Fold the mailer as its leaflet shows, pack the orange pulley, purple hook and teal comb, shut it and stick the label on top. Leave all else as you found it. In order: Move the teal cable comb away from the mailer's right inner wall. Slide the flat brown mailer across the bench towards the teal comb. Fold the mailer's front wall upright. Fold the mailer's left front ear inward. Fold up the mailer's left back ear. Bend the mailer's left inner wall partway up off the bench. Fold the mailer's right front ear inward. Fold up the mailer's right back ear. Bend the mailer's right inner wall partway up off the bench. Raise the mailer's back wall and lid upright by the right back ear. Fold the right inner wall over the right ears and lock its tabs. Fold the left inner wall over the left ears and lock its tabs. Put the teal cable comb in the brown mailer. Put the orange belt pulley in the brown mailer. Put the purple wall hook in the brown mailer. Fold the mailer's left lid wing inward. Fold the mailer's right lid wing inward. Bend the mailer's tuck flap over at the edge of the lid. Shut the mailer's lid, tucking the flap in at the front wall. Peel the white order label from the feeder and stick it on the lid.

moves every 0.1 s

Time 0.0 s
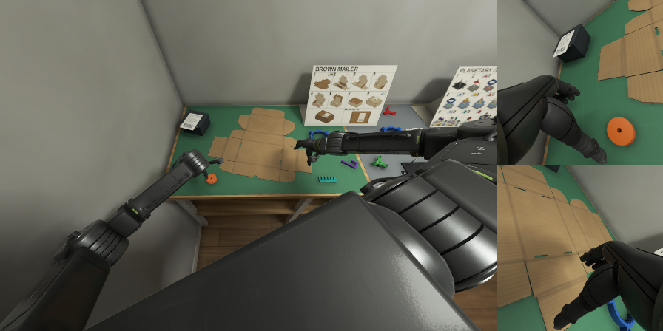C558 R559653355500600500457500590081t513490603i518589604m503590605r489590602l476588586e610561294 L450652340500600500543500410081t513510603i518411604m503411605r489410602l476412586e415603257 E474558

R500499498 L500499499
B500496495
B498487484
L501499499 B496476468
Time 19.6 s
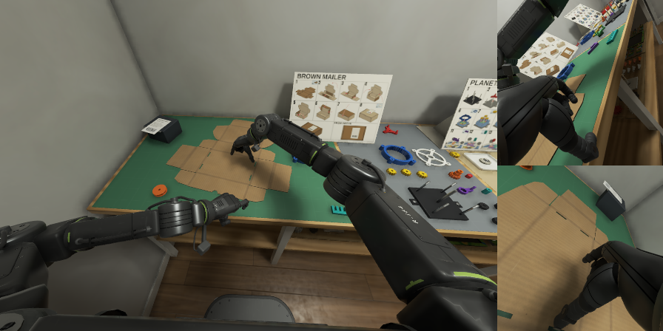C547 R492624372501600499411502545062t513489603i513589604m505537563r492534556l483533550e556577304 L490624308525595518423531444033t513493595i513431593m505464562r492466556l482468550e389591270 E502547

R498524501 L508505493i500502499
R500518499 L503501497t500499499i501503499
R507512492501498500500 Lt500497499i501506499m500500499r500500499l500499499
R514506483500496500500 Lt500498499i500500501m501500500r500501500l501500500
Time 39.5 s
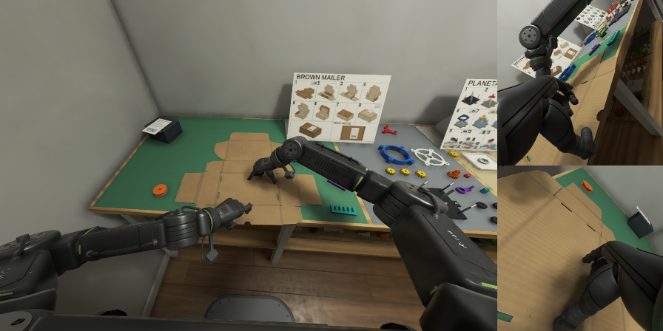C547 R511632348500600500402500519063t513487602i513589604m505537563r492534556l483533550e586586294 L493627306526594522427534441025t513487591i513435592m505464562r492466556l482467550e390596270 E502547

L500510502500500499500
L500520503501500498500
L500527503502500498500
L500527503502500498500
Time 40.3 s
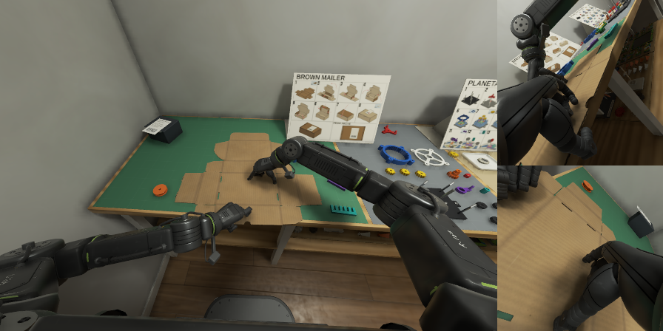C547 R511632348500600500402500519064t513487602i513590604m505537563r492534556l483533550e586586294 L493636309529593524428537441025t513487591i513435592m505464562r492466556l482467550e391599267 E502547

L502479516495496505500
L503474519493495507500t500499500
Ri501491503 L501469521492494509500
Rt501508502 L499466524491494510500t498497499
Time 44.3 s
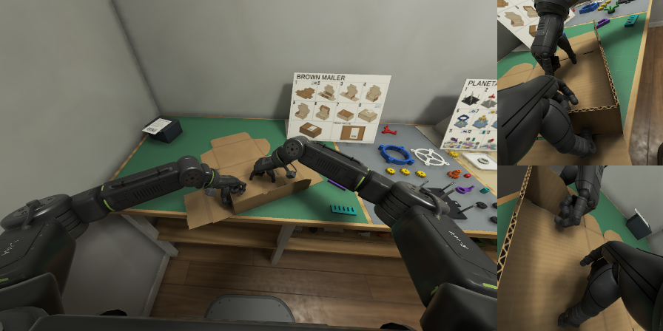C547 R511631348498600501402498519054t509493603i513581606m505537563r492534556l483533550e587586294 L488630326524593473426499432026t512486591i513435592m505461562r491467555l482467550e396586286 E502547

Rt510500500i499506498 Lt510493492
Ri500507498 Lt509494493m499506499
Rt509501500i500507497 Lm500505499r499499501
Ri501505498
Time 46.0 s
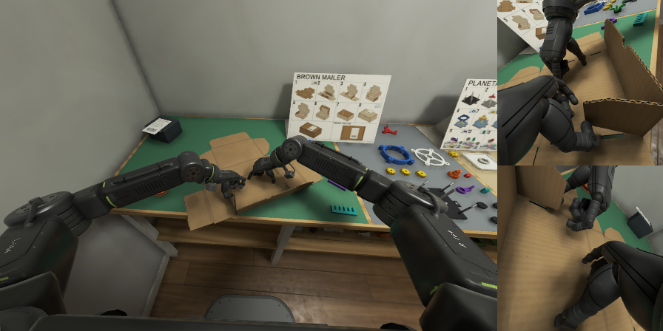C547 R511632348500600501402500519060t513490602i512588604m505537563r492534556l483533550e586586294 L487628333522595479427502431017t517481587i513435592m505467566r491467556l482467551e397586287 E502547

L479487558518502508500t498500499m500499499
L469487556518507506500t498504502m500498498
L459488552517513504500t498506503m500498498
L451494546514516503500t498505503m500498498
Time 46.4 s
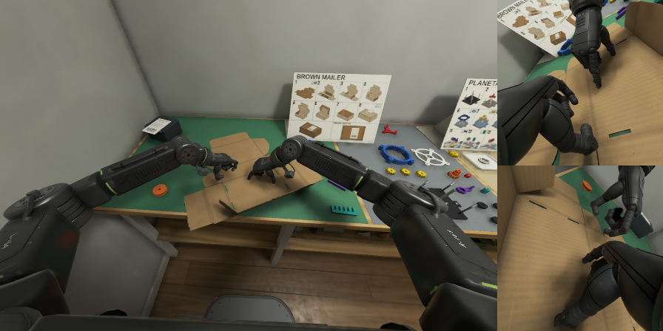C547 R511632348500600501402500519060t513490602i513588604m505537563r492534556l483533550e586586294 L477624351515599496421509439022t515485589i513435592m505465564r491467556l482467551e398582289 E502547

L446501542512517502500m500498498
L444509538510517502500t499501501
L446515534509517501500
L460519525507513501500
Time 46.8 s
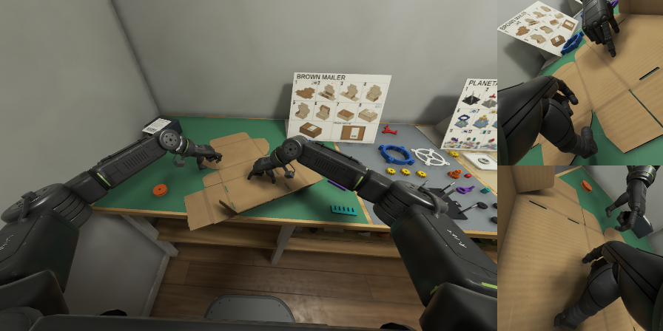C547 R511632348500600501402500519060t513490602i513588604m505537563r492534556l483533550e586586294 L460627364514599504411514456025t514486591i513435592m505463562r491467556l482467551e398582289 E502547

L477522514504508501500
L492523506e507506503
L499523503
L503518501
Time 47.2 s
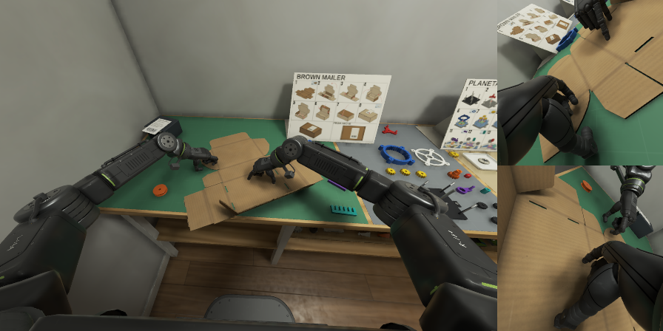C547 R511632348500600501402500519060t513490602i513588604m505537563r492534556l483533550e586586294 L456634366513599506409514461025t514486591i513435592m505463562r491467556l482467551e400585290 E502547

L506511501
L509506500
L510505501
L509501501
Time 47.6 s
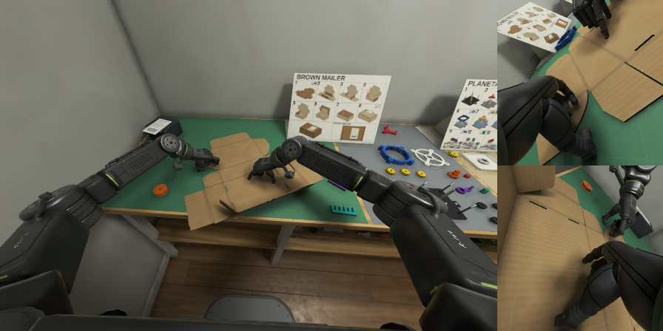C547 R511632349500600501402500519060t512490602i512588604m505537563r492534556l483533550e586586294 L458635367512599506409514460025t513487590i513435592m505463562r491467556l482467551e401585291 E502547

Ri504488503 L506494501
L506484501
L508474502
L513469502
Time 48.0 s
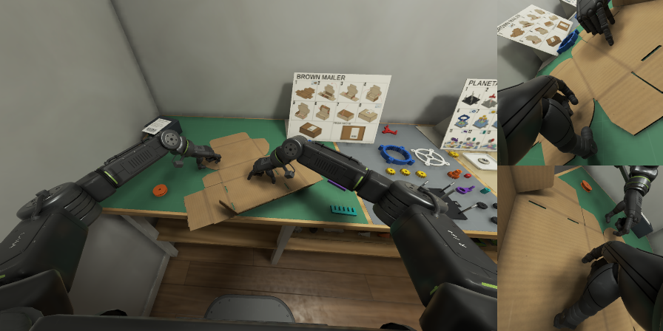C547 R511632348500600501402500520060t513490602i513588604m505537563r492534556l483533550e586586293 L460629367513599506409514460025t513487591i513435592m505463562r491467556l482467551e401584291 E502547

L519470502
L525474502
L530479502
L534488503500500501500
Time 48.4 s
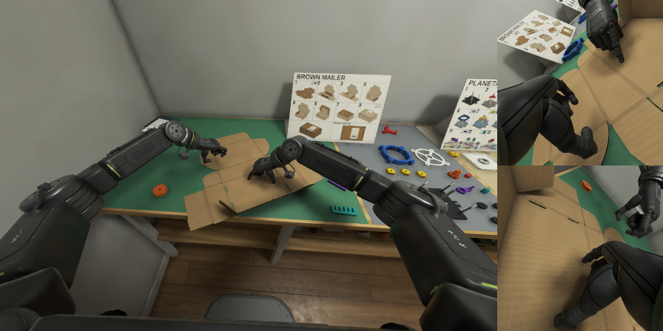C547 R511632348500600501402500520060t513490602i513588604m505537563r492534556l483533550e586586293 L466622367513599506409514461025t513487591i513435592m505463562r491467556l482467551e403581294 E502547

L538497503499500502500e521495517
L540507503498500504500
L541515503497500506500
Ri502487503 L537521503497500508500
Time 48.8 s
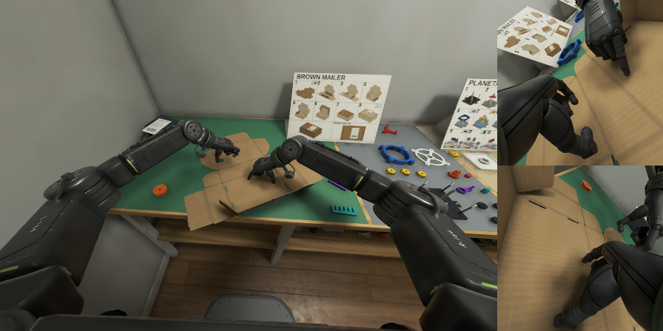C547 R511632348500600501402500520060t513490602i513588604m505537563r492534556l483533550e586586293 L480623368508600503409509460025t513487591i513435592m505463562r491467556l482467551e410580299 E502547

L532525502497500508500
L526527502498500506500
L521527501498500505500
L514520501
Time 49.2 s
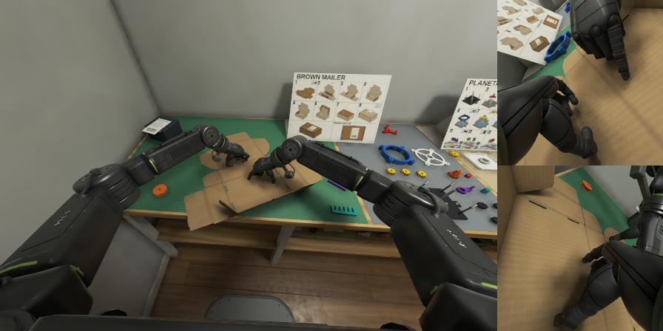C547 R511632348500600501402500519060t513490602i513588604m505537563r492534556l483533550e586586293 L488630368502600501408502460025t513487591i513435592m505463562r491467556l482467551e420582303 E502547

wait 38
Ri502487503
hold
hold
hold
hold
hold
hold
hold
hold
hold
hold
hold
hold
hold
hold
hold
hold
hold
hold
hold
hold
hold
hold
hold
hold
hold
hold
hold
hold
hold
hold
hold
hold
hold
hold
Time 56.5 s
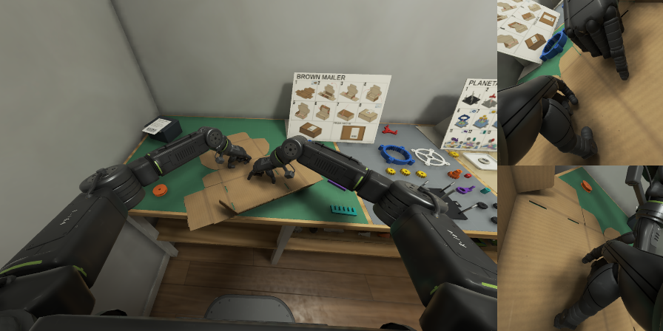C547 R511632348500600501402500519060t513490602i513588604m505537563r492534556l483533550e586586293 L489633368500600500408500460025t513487591i513435592m505463562r491467556l482467551e422582303 E502547

R502509497 L499481499
R502502497 L497463496500499500500
R502495498499499498500 L488449486501496499500e470476496
R502490499499497498500i502487503 L479447473501492499500
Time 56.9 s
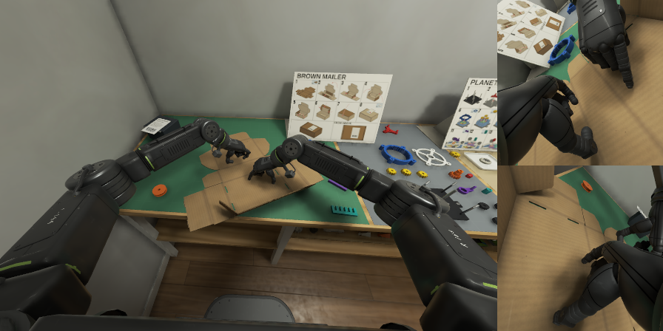C547 R511631347501600500402501519055t516493603i514584605m505537563r492534556l483533550e586585292 L488622366500600501409501458025t513487591i513435592m505463562r491467556l482467551e418578302 E502547

R504489501500491498500t500501501 L470451459501488498500
R505491504500484499500t497497501i500495501 L464457451501486497500
R506493506500479499500i499509498 L459469446501485497500
R506496508500476500500i498512497e481492512 L456482443501484497500
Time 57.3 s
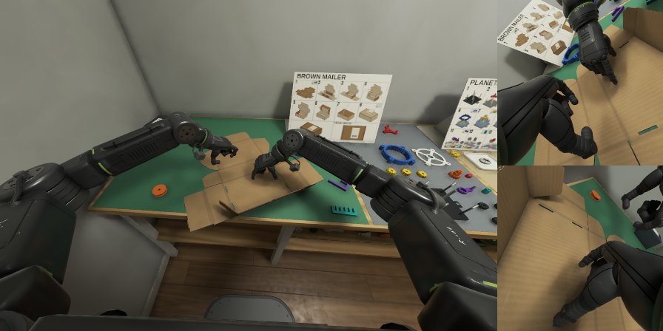C547 R513628349502600500400502502056t513490603i514581606m505537563r492534556l483533550e584583294 L476610351503600503417504445025t514487591i513435592m505463562r491467556l482467551e400572293 E502547

R506497508500475500500t499499500i498511498e480488514 L455496441501483497500
R507498508500476500500e480485514 L457505442501484497500
R505498506500483500500 L469508456500488498500
R503498503
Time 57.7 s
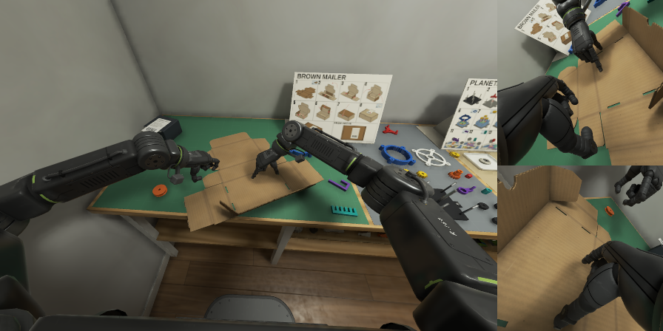C547 R515628351502600500402502478060t513489603i513587604m505537563r492534556l483533550e579580299 L464610335505600506427508432025t514487591i513435592m505463562r491467556l482467551e384570276 E502547

hold
hold
hold
hold
hold
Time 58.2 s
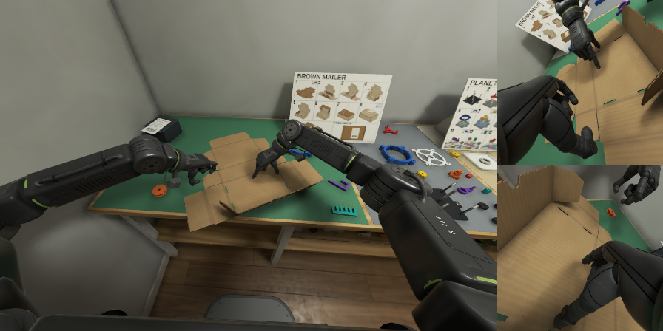C547 R515628352502600500403502477060t513489603i513587605m505537563r492534556l483533550e578579299 L463611334505600505428507431025t514487591i513435592m505463562r491467556l482467551e382570274 E502547

hold
R501500499 L500499498
L500499497
hold
R501500499
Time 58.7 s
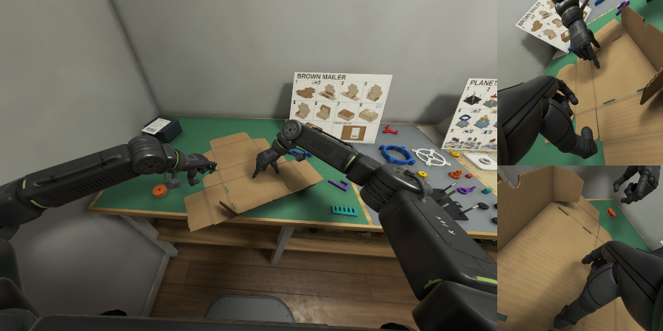C547 R515628352502600500403502477060t513489603i513587605m505537563r492534556l483533550e578579299 L463611333505600505428507431025t514487591i513435592m505463562r491467556l482467551e382569273 E502547

L501500499
hold
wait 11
R501505499e499498501
R501511499e498498501
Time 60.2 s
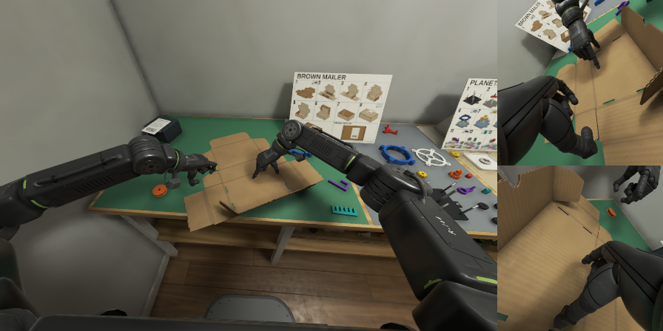C547 R515628352502600500403502477060t513489603i513587605m505537563r492534556l483533550e578579299 L463611333505600505428507431025t514487591i513435592m505463562r491467556l482467551e382570273 E502547

R501514499e498499501
R501513498
R500510498
R500508498i500502499
